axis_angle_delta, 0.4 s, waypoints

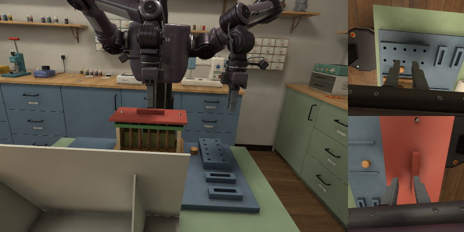R 461 4 215, 0 1 -100, -100 -9 -1, 28. L 462 283 215, 0 0 -100, 100 -1 0, 22. Base. Camera 1146 89 409, -94 0 -33, -2 100 5

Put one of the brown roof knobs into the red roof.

right position: 7.8 0.9 -1.5; rotation: -0.03 0.00 1.00 20.2; gripper: 4.9
left position: 0.1 0.1 -0.1
base: 0.0 0.0 0.0
